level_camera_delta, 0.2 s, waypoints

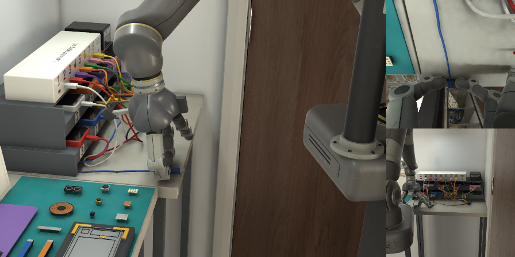R -29 558 1100, 21 98 3, 12 -5 99, 19, tips 0 -23 158, 30 125 157, 0 20 160, -30 125 157. Base. Camera 1415, 2 39 92, 100 -4 0

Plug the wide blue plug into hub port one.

R500502500500498500491t500505500i500500500m500496500r500500500 B500500500
